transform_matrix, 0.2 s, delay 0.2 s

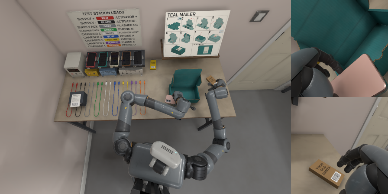R 710 -341 944, 29 18 -94, 81 -57 14, 82, tips 17 -3 124, 28 96 125, 6 96 125, -17 96 121. L 519 -59 946, 2 22 -98, -99 -10 -4, 45, tips 16 -3 124, 27 -85 125, 6 -45 63, -14 -43 56. Base. Camera 67 38 1940, 39 13 -91, 23 -97 -3
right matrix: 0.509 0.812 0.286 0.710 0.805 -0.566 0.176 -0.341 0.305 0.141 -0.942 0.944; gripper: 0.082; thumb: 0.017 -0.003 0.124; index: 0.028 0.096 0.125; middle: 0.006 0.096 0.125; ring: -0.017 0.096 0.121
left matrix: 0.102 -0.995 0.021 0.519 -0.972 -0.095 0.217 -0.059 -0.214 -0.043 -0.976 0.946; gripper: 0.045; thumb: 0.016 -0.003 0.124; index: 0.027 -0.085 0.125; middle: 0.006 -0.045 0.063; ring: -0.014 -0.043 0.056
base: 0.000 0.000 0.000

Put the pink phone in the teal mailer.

right matrix: 0.702 0.672 0.234 0.742 0.655 -0.739 0.158 -0.354 0.279 0.042 -0.959 0.947; index: 0.028 0.095 0.125
left matrix: 0.137 -0.990 0.016 0.580 -0.970 -0.130 0.206 -0.119 -0.202 -0.044 -0.978 0.948; gripper: 0.030; thumb: 0.019 -0.027 0.123; index: 0.025 -0.064 0.122; ring: -0.013 -0.043 0.056
